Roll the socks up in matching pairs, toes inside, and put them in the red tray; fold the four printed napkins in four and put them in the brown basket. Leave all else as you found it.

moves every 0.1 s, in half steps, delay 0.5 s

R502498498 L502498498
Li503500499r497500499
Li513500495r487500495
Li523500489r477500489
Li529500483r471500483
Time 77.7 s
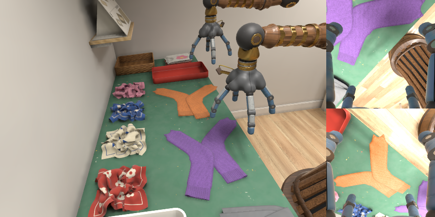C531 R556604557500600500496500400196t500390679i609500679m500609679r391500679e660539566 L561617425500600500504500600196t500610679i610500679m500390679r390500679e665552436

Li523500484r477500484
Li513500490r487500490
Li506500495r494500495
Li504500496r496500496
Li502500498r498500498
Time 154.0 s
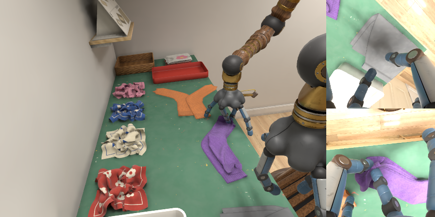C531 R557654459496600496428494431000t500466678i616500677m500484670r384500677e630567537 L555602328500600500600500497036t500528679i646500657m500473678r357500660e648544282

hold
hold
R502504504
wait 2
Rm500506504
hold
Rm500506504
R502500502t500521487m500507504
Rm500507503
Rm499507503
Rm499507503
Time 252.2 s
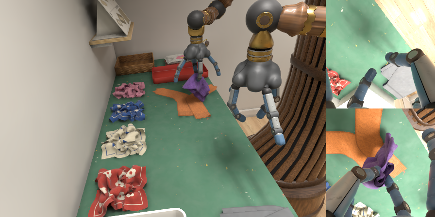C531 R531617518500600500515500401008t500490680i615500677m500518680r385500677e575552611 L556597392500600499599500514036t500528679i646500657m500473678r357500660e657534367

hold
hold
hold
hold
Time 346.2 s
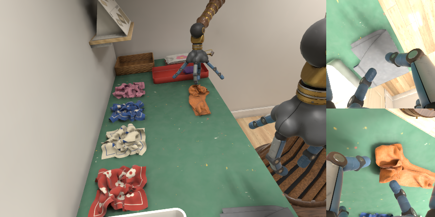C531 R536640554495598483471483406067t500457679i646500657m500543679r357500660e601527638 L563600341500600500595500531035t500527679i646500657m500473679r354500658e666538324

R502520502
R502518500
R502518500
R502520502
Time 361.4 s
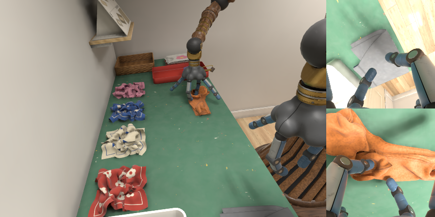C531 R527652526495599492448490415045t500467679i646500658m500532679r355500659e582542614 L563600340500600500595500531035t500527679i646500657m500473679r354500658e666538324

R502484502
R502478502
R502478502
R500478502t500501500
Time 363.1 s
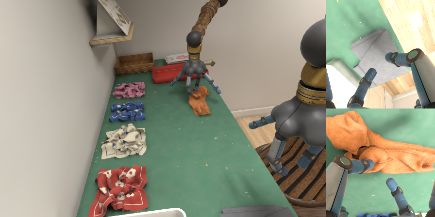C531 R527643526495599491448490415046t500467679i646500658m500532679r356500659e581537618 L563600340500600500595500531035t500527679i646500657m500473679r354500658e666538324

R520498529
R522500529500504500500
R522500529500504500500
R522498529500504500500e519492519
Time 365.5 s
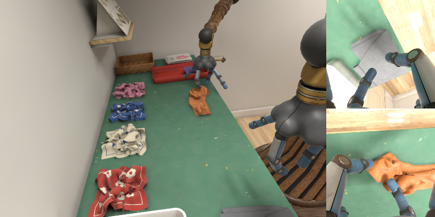C531 R545648551493600493431490428051t500465679i646500658m500535679r356500659e605539635 L563600341500600500595500531035t500527679i646500657m500473679r354500658e666538324

R502508502
hold
hold
hold
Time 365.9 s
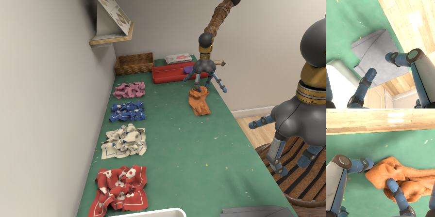C531 R545653550493599493432490428051t500465679i646500658m500535679r356500659e605541634 L563600341500600500595500531035t500527679i646500657m500473679r354500658e666538324

R500500500498502502500t500506500m500495500r498500498
R498500498
R498500498498500502500t500506500m500495500
R498500498t500506500m500495500
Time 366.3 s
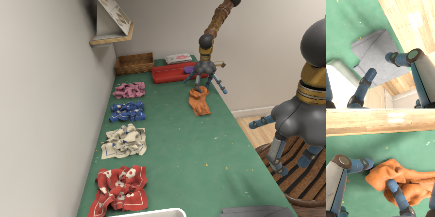C531 R545654551493599493432490428051t500465679i646500658m500535679r356500659e606542633 L563600341500600500595500531035t500527679i646500657m500473679r354500658e666538324

R498500496498500502500t500506500m500495500
R498500496496500502500t500506500m500495500
R498500498t500506500m500494500
R498500498498500502500t500506500m500495500
R498500496498500502500t500506500m500494500
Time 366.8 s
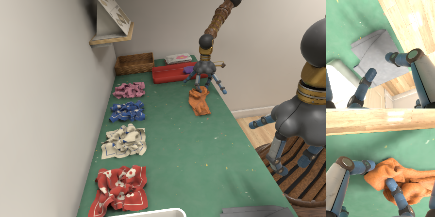C531 R544654550492599492431489428039t500471679i646500658m500530679r357500660e606542633 L563600341500600500595500531035t500527679i646500657m500473679r354500658e666538324

R498500496498500502500t500506500m500494500
R498498496498500502500t500506499m500494499
R500500496498500502500t500506499m500494499
R500500498498500502500t500506500m500494500
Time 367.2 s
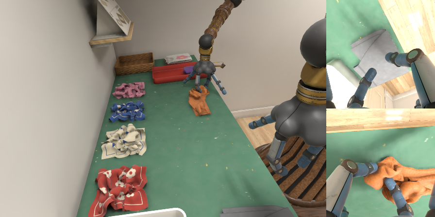C531 R543654549491599490431487429026t500479679i646500658m500524679r357500660e607543633 L563600341500600500595500531035t500527679i646500657m500473679r354500658e666538324

R498500498498500502500t500505500m500495500
R498500496498500502500t500505500m500494500
R498500496498500502500t500507500m500493499
R498500496496500502500t500505500m500492499
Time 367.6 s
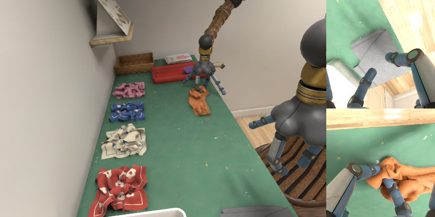C531 R542654548489599489432485429012t500487679i646500658m500518679r357500660e607544633 L563600341500600500595500531035t500527679i646500657m500473679r354500658e666538324

R496502496t500502498m500490500
R496502496498500502500t500509496i499500500m500489494r498500498
R496504496t500518493i494500505m500481488r501500501
R498504498498500502500t500525489i492500506m500474481r505500504
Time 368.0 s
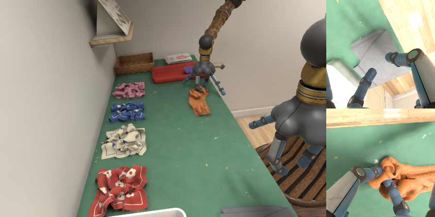C531 R542654547488599488432483429004t500491680i646500658m500514680r357500660e607544633 L563600341500600500595500531035t500527679i646500657m500473679r354500658e666538324

R498504498t500524487i492500506m500471480r508500506
Ri492500506r509500507
Ri492500505m500469480r508500506
Ri492500505r508500505
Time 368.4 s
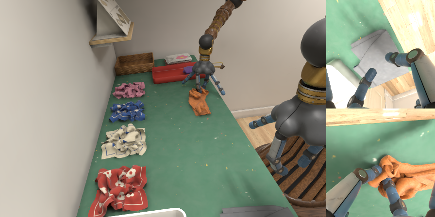C531 R541654547487598487432481429001t500491682i644500658m500512682r357500661e608544633 L563600341500600500595500531035t500527679i646500657m500473679r354500658e666538324

Ri492500505r504500503
Ri493500504r503500502
Ri493500504r504500502
R500502500500498500500i493500504r501500500
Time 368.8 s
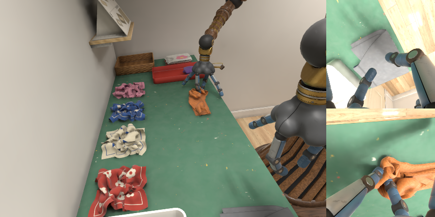C531 R541654546487598486432481429000t500495682i635500666m500514682r365500667e608545633 L563600341500600500595500531035t500527679i646500657m500473679r354500658e666538324

R498496498506498496500i494500503e469488488
R496488494511498489500i494500503
R496486494515498487500i495500503
R496484496515496487500
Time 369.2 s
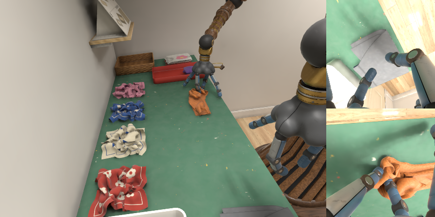C531 R541654546487598486432481429000t500495682i625500671m500514682r371500671e608545633 L563600341500600500595500531035t500527679i646500657m500473679r354500658e666538324

R498482496515496485500
R498482496517496485500
R494486492521494483500
R489486489525492480500
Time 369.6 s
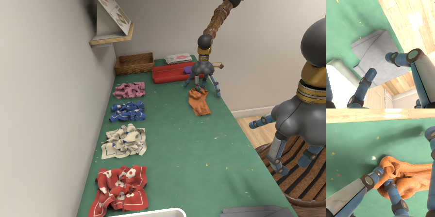C531 R540652546492599491432488428000t500495682i618500675m500514682r378500675e600542630 L563600341500600500595500531035t500527679i646500657m500473679r354500658e666538324

R487486485527492480500
R487488485527492480500
R487486485527492478500
R489486487527490478500
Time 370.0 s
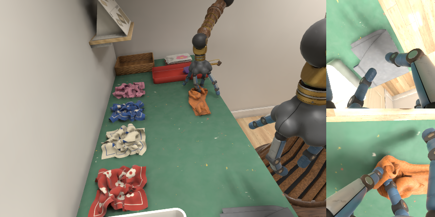C531 R540649545503600504434505425000t500495682i616500677m500514682r378500675e587538622 L563600341500600500595500531035t500527679i646500657m500473679r354500658e666538324

R489492485525488482500
R489498483521488487500
R491500483521488489500
R491502485521488489500e463500414
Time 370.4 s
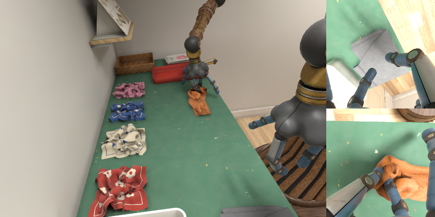C531 R537646542518596523441529424000t500495682i616500677m500514682r378500675e571535606 L563600340500600500595500531035t500527679i646500657m500473679r354500658e666538324

R491502485521488489500
R489500483521488489500
R491504485517486491500
R495510484514486495500
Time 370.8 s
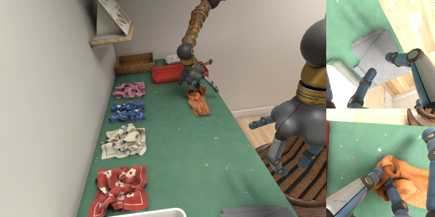C531 R534645539527587541453549427000t500495682i616500677m500514682r378500675e561535588 L563600340500600500595500531035t500527679i646500657m500473679r354500658e666538324

R497514486512486495500
R497512486512488495500
R498506492508492498500
hold
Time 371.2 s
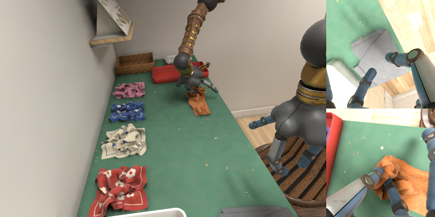C531 R532645536530576557465565432000t500495682i616500677m500514682r378500675e555536571 L563600340500600500595500531035t500527679i646500657m500473679r354500658e666538324

hold
hold
hold
hold
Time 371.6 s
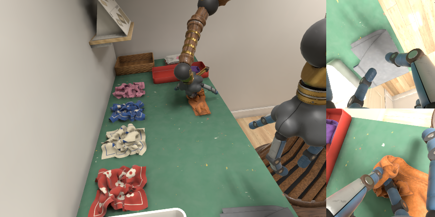C531 R531647533528569566474572436000t500495682i616500677m500514682r378500675e554539560 L563600341500600500595500531035t500527679i646500657m500473679r354500658e666538324

R502502502486496505500t500517491i503500499m500474483r492500495
R502502502475490510500t500500497i514500492m500492491r485500490
R502502502471490512500t500481499i517500490m500514497r480500485
R502502498471490510500t500472498i521500487m500520498r483500487e508482564
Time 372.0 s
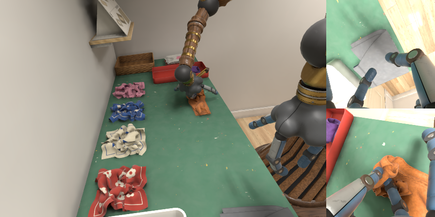C531 R531647533527569567474572436000t500495682i616500677m500514682r378500675e554539560 L563600341500600500595500531035t500527679i646500657m500473679r354500658e666538324

R502502496470490508500t500472497i519500486m500523500
R502500494468490508500t500485498m501520501r491500493
R502500496468490508500t500496499i505500495m501515500r495500496
R502500498470490508500t500501500i505500496m500511501r497500497
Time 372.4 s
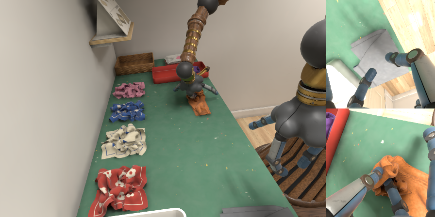C531 R530648532520578559474563426001t500493681i623500673m500514680r369500670e555536572 L563600340500600500595500531035t500527679i646500657m500473679r354500658e666538324

R502500496468492506500t500504499i504500496m500497499r500500499
R502498496468490506500t500510496i500500499m499483496r506500505e530496562
R502498498468490506500t500514493i495500504m500475491r508500506
R504498498468490504500t500511495i494500505m500481493r508500506
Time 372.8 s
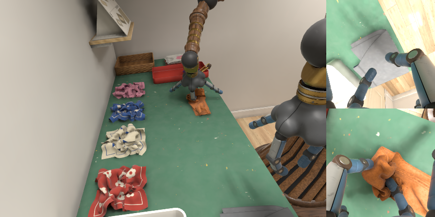C531 R530649530511590541477543413051t500464678i641500662m500534677r356500660e559533587 L563600340500600500595500531035t500527679i646500657m500473679r354500658e666538324

R504498498468490504500t500506498i495500504m500489496r508500506
R502498498468490504500t500501501i496500503m500499501r508500505
R502496498468490502500t500498503i496500503m500504504r508500505
R502496498470492502500t500496503m500507505r508500505
